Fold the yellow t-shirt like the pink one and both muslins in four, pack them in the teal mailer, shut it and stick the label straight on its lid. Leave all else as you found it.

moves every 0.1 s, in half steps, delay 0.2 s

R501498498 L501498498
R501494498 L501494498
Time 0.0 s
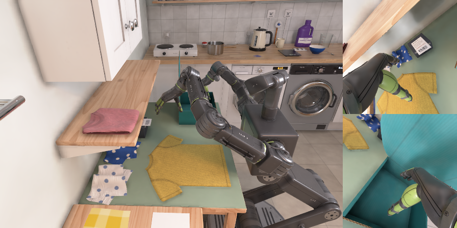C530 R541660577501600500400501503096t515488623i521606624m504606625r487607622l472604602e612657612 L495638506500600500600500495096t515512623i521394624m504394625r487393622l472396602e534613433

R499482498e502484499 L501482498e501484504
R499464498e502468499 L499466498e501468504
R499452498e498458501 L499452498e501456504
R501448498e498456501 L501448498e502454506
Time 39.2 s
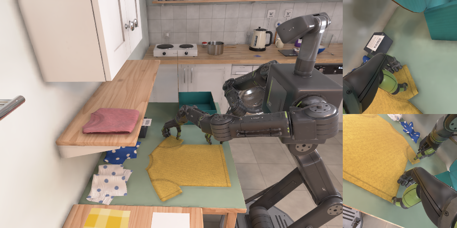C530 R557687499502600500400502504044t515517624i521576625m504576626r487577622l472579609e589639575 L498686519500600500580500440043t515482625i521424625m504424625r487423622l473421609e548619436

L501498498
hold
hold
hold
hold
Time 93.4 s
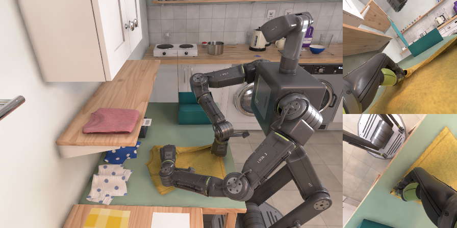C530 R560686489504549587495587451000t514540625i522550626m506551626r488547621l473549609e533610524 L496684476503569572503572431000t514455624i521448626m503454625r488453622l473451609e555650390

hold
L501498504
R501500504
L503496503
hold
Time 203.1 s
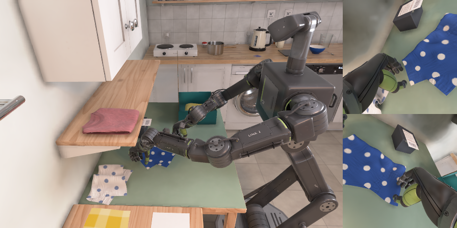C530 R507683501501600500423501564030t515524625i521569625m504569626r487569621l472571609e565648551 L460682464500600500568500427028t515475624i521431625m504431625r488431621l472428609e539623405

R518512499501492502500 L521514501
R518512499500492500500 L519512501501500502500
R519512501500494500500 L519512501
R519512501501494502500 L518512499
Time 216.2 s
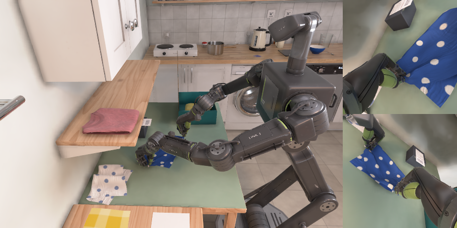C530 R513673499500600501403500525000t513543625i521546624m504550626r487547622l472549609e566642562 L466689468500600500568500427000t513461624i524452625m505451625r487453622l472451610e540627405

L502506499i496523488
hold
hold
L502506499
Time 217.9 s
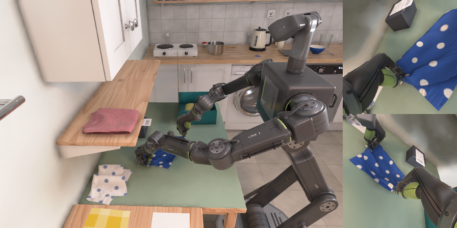C530 R513673499500600501403500525000t513543625i521546624m504550626r487547622l472549609e566642562 L465689469500600500568500427000t512459624i522450626m506450625r487453622l472451610e540627407

R501496498498498501500 L523472477500492500500
R503494497 L525468477500490500500
R504494499e497492503 L527470476500488500500
R502492499 L526474474500488500500
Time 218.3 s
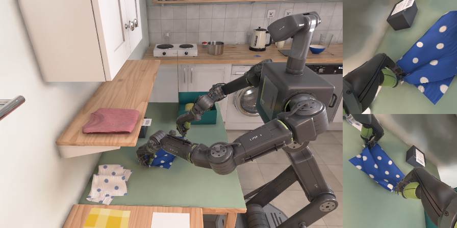C530 R512673499500600500403500524000t513543625i521546624m504550626r487547622l472549609e567642562 L468686466500600500570500429000t512459624i522450626m506450625r487453622l472451610e541626399

R501492498501498502500 L524476475500488500500
R501494498 L524478473499488498500
R502494499 L526478474499488498500
R502492499500498500500 L526476474500488500500
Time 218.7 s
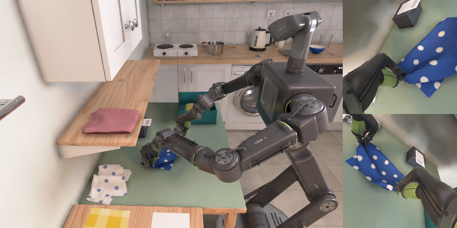C530 R513672498500600500403500523000t513543625i521546624m504550626r487547622l472549609e566641562 L473681461500600500577500436000t512458624i522450626m506450625r487453622l472451610e543625389

R504488499 L529478478500488500500
R504486499500498500500 L532478479500486500500
R503484497500498500500 L532480481500484500500
R501484498500498500500 L530480480500484500500
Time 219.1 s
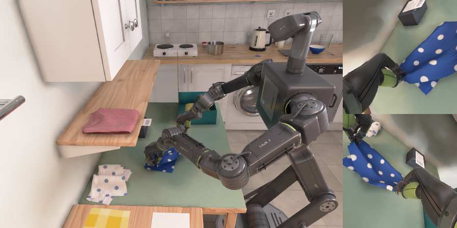C530 R513670498500600500402500522000t513543625i521546624m504550626r487547622l472549609e566641563 L478676455500600500582500443000t512458624i522450626m506450625r487453622l472451610e546624381

R501484498500498500500 L530478480500484500500
R504486499500498500500 L532478481500484500500e510492477
R504486499500498500500 L532478481500484500500e508488477
R504486499500498500500 L530480481500486500500
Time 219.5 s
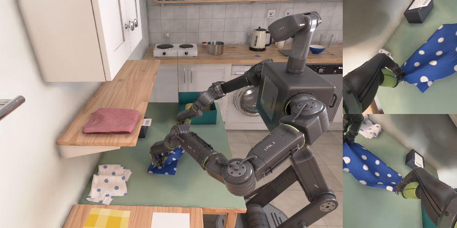C530 R513667498500600500402500521000t513543625i521546624m504550626r487547622l472549609e565640562 L485672451500600500588500453000t512458624i522450626m506450625r487453622l472451610e549623375

R502490499500498500500 L520486488499492498500
L507494496
hold
hold
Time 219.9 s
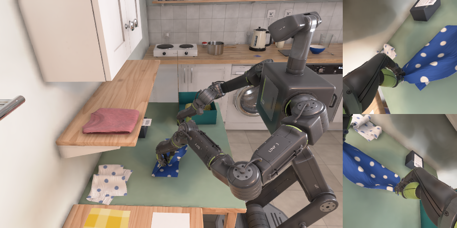C530 R513665498500600500402500519000t513543625i521546624m504550626r487547622l472549609e564639562 L490669447500600500593500462000t512458624i522450626m506450625r487453622l472451610e551621370

hold
hold
R504498501
R504498501
hold
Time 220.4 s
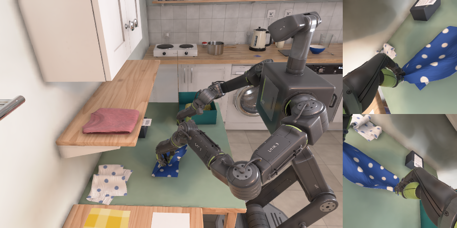C530 R513665498500600500402500519000t513543625i521546624m504550626r487547622l472549609e564639562 L490669447501600500592499462000t512458624i522450626m506450625r487453622l472451610e551621371

hold
R505478495500496500500 L517476493501492502500
R506456490500494500500 L531456485501484502500
R506446490500492500500 L538446481498482501500
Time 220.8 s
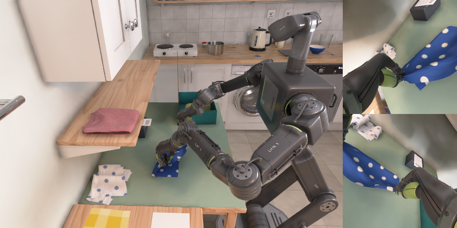C530 R513665498500600500402500519000t513543625i521546624m504550626r487547622l472549609e564639563 L490668447501600500593499462000t512458624i522450626m506450625r487453622l472451610e551621371

R508448490500492500500 L538446481498482501500
R506448490500492500500e478472496 L537446484500482500500
R506450490500492500500e475462500 L537448484500482500500
R508448492500492500500e474454505 L536448486500482500500
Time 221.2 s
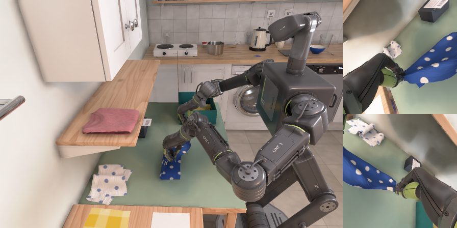C530 R514654496500600500401500513000t513543625i521546624m504550627r487547622l472549609e561636561 L498657443499600500597500475000t512458624i522449626m506450625r487453622l472451610e552618367

R514448492500494500500e475448507 L538448488500484500500
R519444493500494500500e478440510 L539446490500488500500
R524444496500494500500e481434513 L538446494499490498500
R526444495e483432513 L538446496498490499500
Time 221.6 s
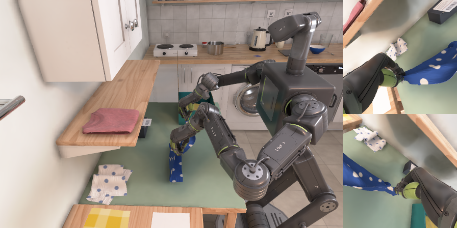C530 R516643494500600500400500508000t513543625i521546624m504550627r487547622l472549609e555626562 L506646440499600500599501487000t512458624i522449626m506450625r487453622l472451610e553614364

R526446495499496498500e485428514 L538446496498490501500
R528444495498496499500e491424511 L538444496500492500500
R530444496500496500500e494422508 L538446496499494498500
R532442495e498420509 L536444496e493450498
